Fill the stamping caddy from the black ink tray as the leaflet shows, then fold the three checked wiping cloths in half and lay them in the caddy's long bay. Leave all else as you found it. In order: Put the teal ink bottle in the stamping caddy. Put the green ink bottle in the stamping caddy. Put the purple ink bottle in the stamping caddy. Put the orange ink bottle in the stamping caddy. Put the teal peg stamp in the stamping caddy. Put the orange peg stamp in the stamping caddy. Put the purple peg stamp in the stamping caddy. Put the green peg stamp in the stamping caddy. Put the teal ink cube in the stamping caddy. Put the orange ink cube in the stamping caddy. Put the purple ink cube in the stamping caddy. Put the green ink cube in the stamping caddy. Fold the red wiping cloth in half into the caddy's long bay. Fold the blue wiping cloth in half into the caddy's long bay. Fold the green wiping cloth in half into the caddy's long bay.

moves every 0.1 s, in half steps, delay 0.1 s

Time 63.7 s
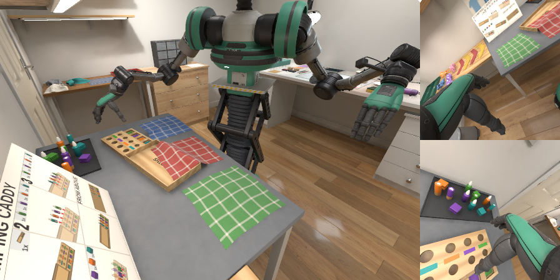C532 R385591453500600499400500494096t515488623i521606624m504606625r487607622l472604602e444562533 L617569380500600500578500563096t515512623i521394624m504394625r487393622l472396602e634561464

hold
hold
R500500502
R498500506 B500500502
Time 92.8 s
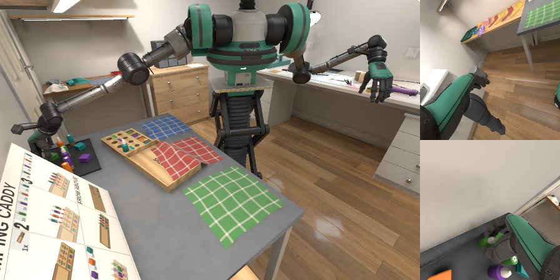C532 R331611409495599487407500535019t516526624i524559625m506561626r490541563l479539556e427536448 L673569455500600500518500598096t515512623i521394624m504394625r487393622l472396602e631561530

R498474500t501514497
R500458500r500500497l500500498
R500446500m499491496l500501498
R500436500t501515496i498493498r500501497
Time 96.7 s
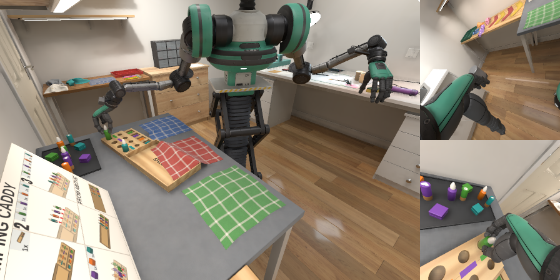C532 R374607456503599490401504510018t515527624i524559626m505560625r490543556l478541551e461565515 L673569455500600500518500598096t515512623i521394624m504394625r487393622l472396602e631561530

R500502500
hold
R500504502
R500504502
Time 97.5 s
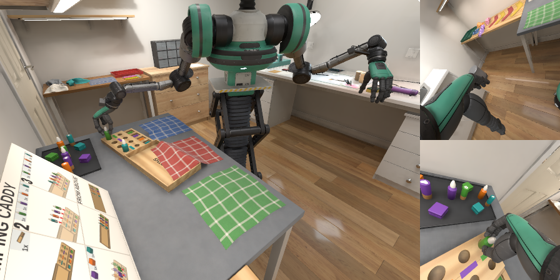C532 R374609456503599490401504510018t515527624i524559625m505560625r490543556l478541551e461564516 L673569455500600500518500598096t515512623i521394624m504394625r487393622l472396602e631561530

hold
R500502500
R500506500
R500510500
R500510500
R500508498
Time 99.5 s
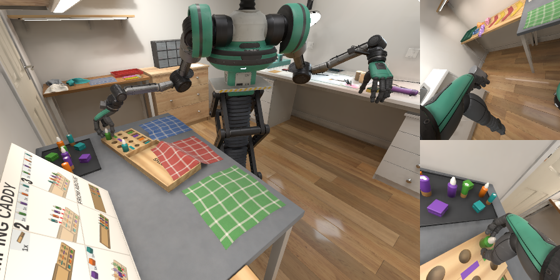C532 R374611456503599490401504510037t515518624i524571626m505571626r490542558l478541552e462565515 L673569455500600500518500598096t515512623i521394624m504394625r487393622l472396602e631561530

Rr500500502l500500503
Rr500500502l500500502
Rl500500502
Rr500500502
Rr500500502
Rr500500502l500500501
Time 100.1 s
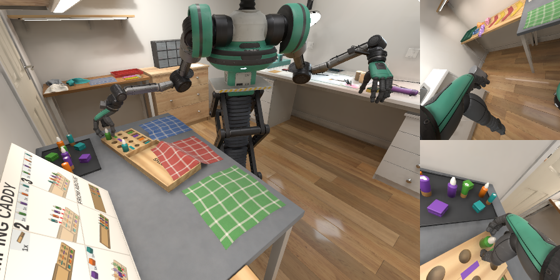C532 R374611456503599490401504510044t515517624i524576626m506576626r490540565l478539559e462565515 L673569455500600500518500598096t515512623i521394624m504394625r487393622l472396602e631561530

Rr500500502
R500494500
R500484500
R500468500
R500452498
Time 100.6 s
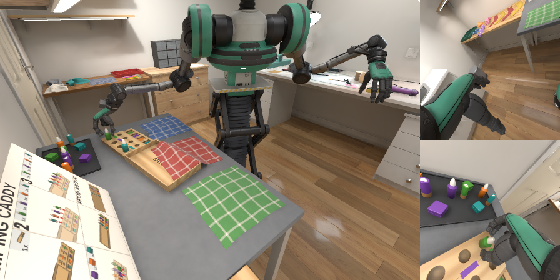C532 R374608456503599490401504510044t515517624i524576626m506576626r490540566l478539560e462564516 L673569455500600500518500598096t515512623i521394624m504394625r487393622l472396602e631561530

R498444496500496500500
R493444490500492500500
R487458483500486502500
R480480471502476502500
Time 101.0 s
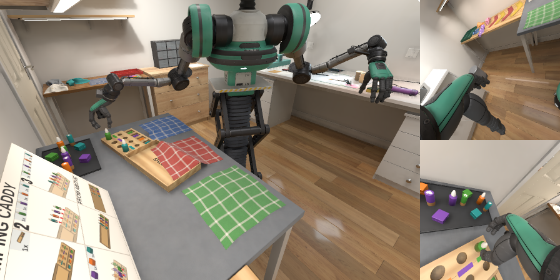C532 R373598454502599490400503505044t515517624i524576626m506577626r490540566l478539560e458562517 L673569455500600500518500598096t515512623i521394624m504394625r487393622l472396602e631561530

R474494461502466502500
R471500456502462502500
R471500454502460502500
R469500454502460502500e455476488
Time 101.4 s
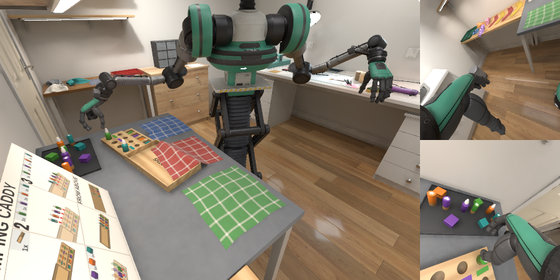C532 R367597445503600493402502479044t515517624i524576626m506577626r490540566l478539560e450559514 L673569455500600500518500598096t515512623i521394624m504394625r487393622l472396602e631561530

R469500454502460504500e455474486
R469500454502460504500
R469498454500460502500
R469500452500460502500
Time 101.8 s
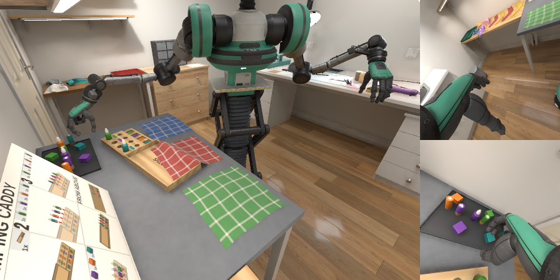C532 R362597437503600495411501455044t515517624i524576626m506577626r490540566l478539560e443555512 L673569455500600500518500598096t515512623i521394624m504394625r487393622l472396602e631561530

R471500452502460504500
R471500454502460504500
R471498454500460502500
R471500454500460502500
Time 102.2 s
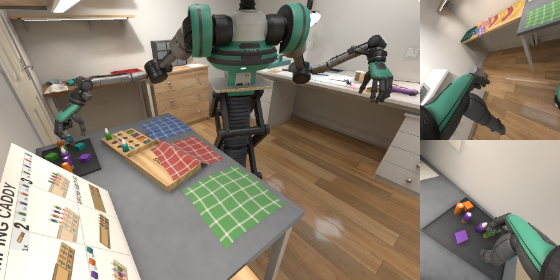C532 R355597427502600498427500431044t515517624i524576626m506577626r490540566l478539560e434550505 L673569455500600500518500598096t515512623i521394624m504394625r487393622l472396602e631561530

R471500456502462504500
R474500459502464504500
R478498465500470502500
R482498471500476502500
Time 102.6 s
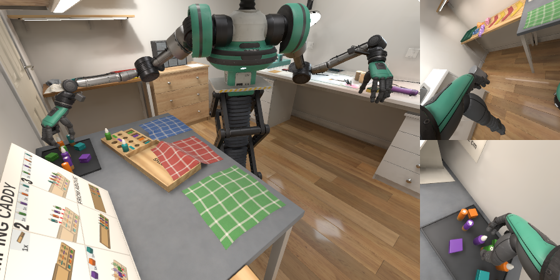C532 R349597418501600499450500413044t515517624i524576626m506577626r490540566l478539560e425544491 L673569454500600500518500598096t515512623i521394624m504394625r487393622l472396602e631561530

R487498479500482502500
R491498486500488502500
R496500492500492502500
hold
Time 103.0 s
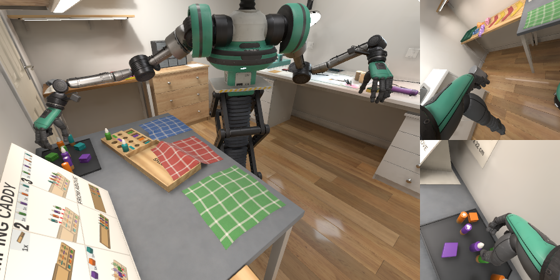C532 R347597414500600500458500409044t515517624i524576626m506577626r490540566l478539560e423542486 L673569454500600500518500598096t515512623i521394624m504394625r487393622l472396602e631561530

hold
hold
R502508504
R502516508
R503524510
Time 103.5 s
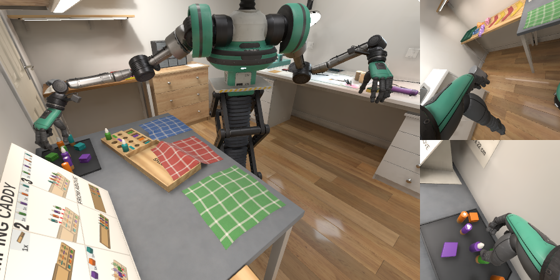C532 R347599415499600500459500409044t515517624i524576626m506577626r490540566l478539560e423543486 L673569455500600500518500598096t515512623i521394624m504394625r487393622l472396602e631561530

R502530508
R502532504
R502532500
R500532500
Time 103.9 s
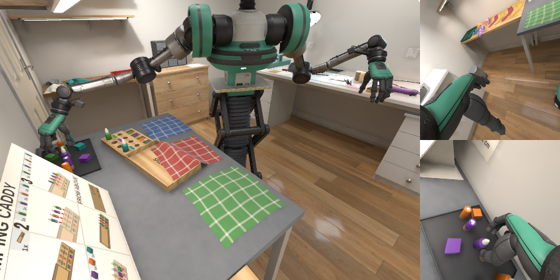C532 R347604416499600500459500409044t515517624i524576626m506577626r490540566l478539560e424544485 L673569455500600500518500598096t515512623i521394624m504394625r487393622l472396602e631561530

R500530500
R500526500
R502520500
R500510500
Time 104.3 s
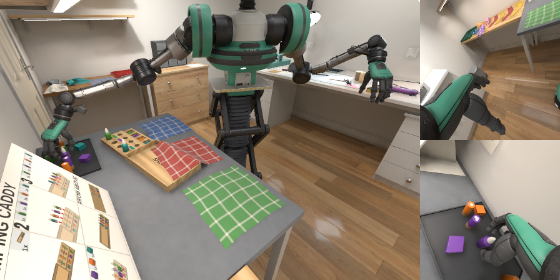C532 R347610416499600500459500409044t515517624i524576626m506577626r490540566l478539560e425546482 L673569455500600500518500598096t515512623i521394624m504394625r487393622l472396602e631561530

hold
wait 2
Rt500505500i500494500m500494500
hold
Rt500505500i500494500m500494500
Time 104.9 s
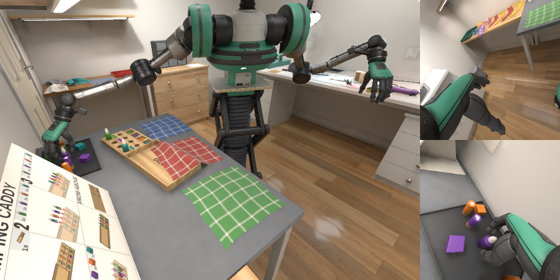C532 R347611416499600500459499409042t515518624i524575626m506576626r490540566l478539560e425546482 L673569455500600500518500598096t515512623i521394624m504394625r487393622l472396602e631561530

Rt500504500i500494500m500494500
Rt500504500i500494500m500494500
Rt500504500i500494500m500494500
Rt500505500i500494500m500494500
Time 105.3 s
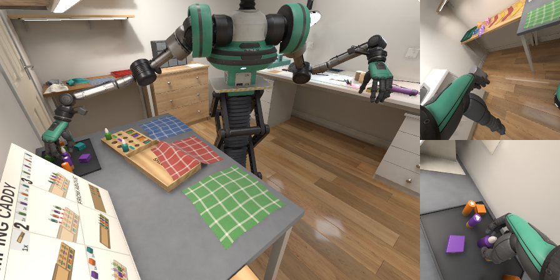C532 R347611416499600500459499409028t515524625i524567626m506567626r490540566l478539560e425546482 L673569455500600500518500598096t515512623i521394624m504394625r487393622l472396602e631561530

Rt500505500i500494500m500494500
Rt499505500i500493500m500497500
Rt500504499i500497499m500498499
Rt501511497i499496498m500495497r500500498l501500498
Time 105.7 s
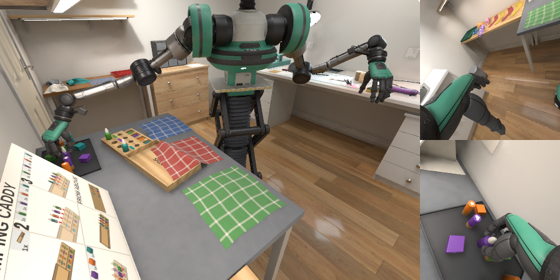C532 R347611416499600500459499409020t515526625i524561626m506562626r490540566l478539560e425546482 L673569455500600500518500598096t515512623i521394624m504394625r487393622l472396602e631561530

Rt502517495i498493497m500492496r500500497
Rt502519494i498492497m500491496l501500497
Ri498490497m499490496r500500497
Rr500500497l501500498
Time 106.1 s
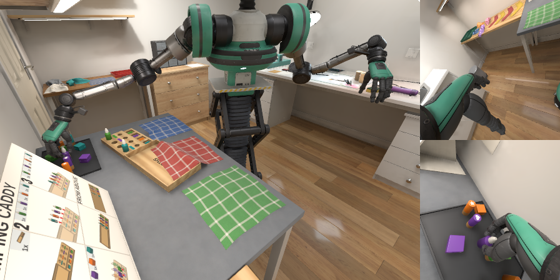C532 R347611416499600500459499409018t516528624i524561626m506562625r490540564l479539557e425546482 L673569455500600500518500598096t515512623i521394624m504394625r487393622l472396602e631561530

Rl500500498
Rr500500497l500500498
R500494500
R500484500t501518495r500501497l500501498
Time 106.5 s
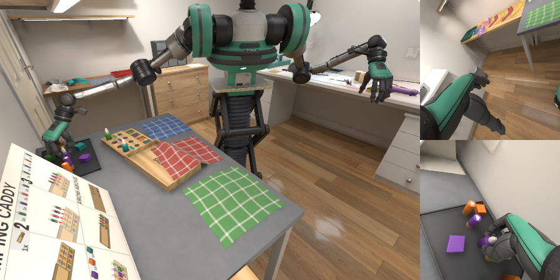C532 R347611416499600500459499409018t516528624i524560626m505562625r490540561l479540555e425546482 L673569455500600500518500598096t515512623i521394624m504394625r487393622l472396602e631561530

R500468500
R500454500
R504448504500504498500r499501498l500501498
R513450509500510498500
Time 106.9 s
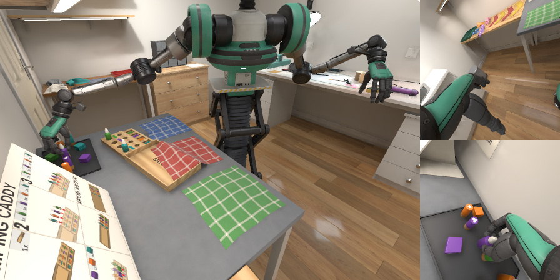C532 R347604416499600500459499409018t516528624i524560626m505562625r490541558l479541553e424544486 L673569455500600500518500598096t515512623i521394624m504394625r487393622l472396602e631561530

R523464519502518500500e509500558
R534482528502526500500r500501499l500501499e520508569
R540496536500534500500
R544500540500538500500
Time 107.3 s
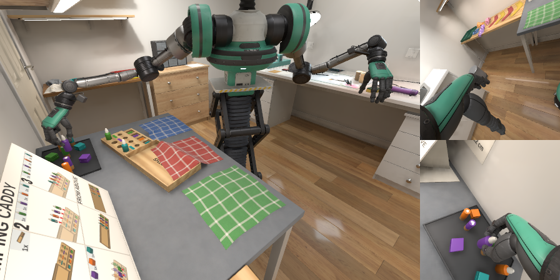C532 R352598419500600501449500414018t516528624i524560626m505562625r490542556l478542551e426545495 L673569455500600500518500598096t515512623i521394624m504394625r487393622l472396602e631561530

R546500539500538500500
R548498539500540500500
R548498539500540500500
R548500539500540500500
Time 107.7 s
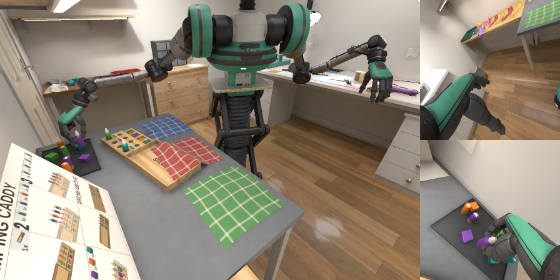C532 R363598429499600500425499434018t516528624i524560626m505562625r490542556l478542551e438551511 L673569455500600500518500598096t515512623i521394624m504394625r487393622l472396602e631561530

R548500539500538498500
R548502539500538498500
R548500537500538498500
R548502537502538500500
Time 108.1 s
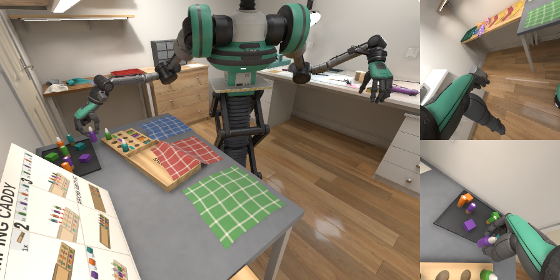C532 R371598436500600499411499454018t516528624i524560626m505562625r490542556l478542551e445555516 L673569455500600500518500598096t515512623i521394624m504394625r487393622l472396602e631561530

R546502535502538500500
R542502534500534498500
R534508528500528498500
R525522519502520498500t500518495m501491497r500501500
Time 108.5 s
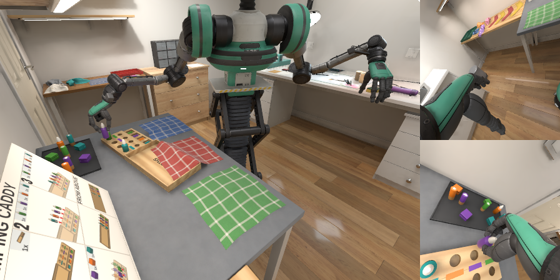C532 R382598445499600499402499482018t516528624i524560626m505562625r490542556l478542551e457560519 L673569455500600500518500598096t515512623i521394624m504394625r487393622l472396602e631561530

R517530511502512498500e516506501
R508530506e508502502
R502526502e504502500
R500522500
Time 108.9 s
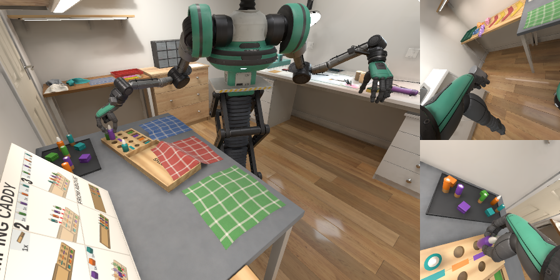C532 R385602447500600500401500490018t515528624i524560626m507562626r490543556l478542551e459561519 L673569454500600500518500598096t515512623i521394624m504394625r487393622l472396602e631561530

R500514500
R500506500
hold
hold
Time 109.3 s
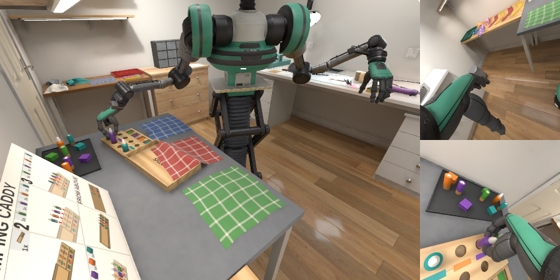C532 R385606447500600500401500490018t515528624i524560626m507562626r490543556l478542551e460562519 L673569455500600500518500598096t515512623i521394624m504394625r487393622l472396602e631561530

R500502500
hold
R500504500
R500504500
R500506500
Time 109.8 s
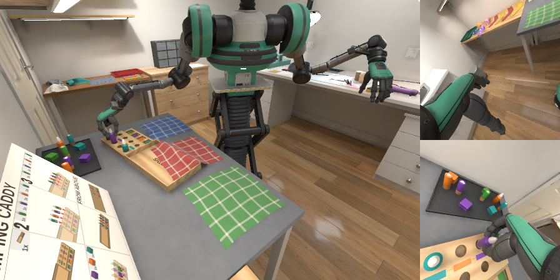C532 R385606447500600500401500489018t515528624i524560626m507562626r490543556l478542551e460562519 L673569455500600500518500598096t515512623i521394624m504394625r487393622l472396602e631561530

R500506500
hold
R500504500t502518495m499490496
R500504498
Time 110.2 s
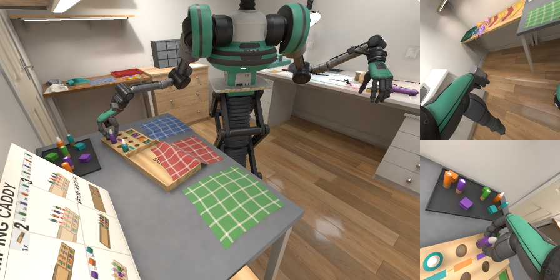C532 R385608447500600500401500490018t515528624i524560626m507562626r490543556l478542551e460562519 L673569455500600500518500598096t515512623i521394624m504394625r487393622l472396602e631561530

R500506498
hold
hold
hold
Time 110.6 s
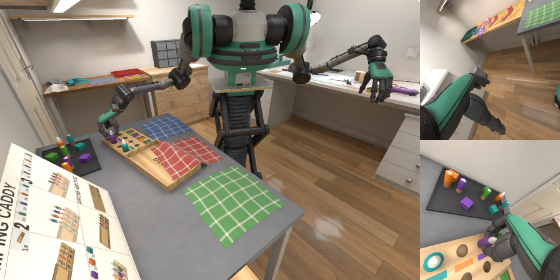C532 R385609446500600500401500490018t515528624i524560626m506562626r490543556l478542551e460562518 L673569455500600500518500598096t515512623i521394624m504394625r487393622l472396602e631561530

R500502500
R500506500
R500508500e496494504
R500508500e490488509
R500508502e489486511
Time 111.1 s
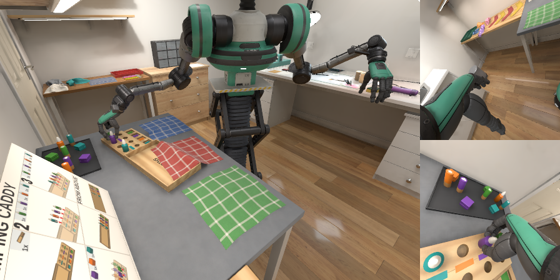C532 R385610446500600500401500489018t515528624i524560626m506562626r490543556l478542551e460562519 L673569455500600500518500598096t515512623i521394624m504394625r487393622l472396602e631561530

R500508502e489488511
R500504500e492492506
hold
hold
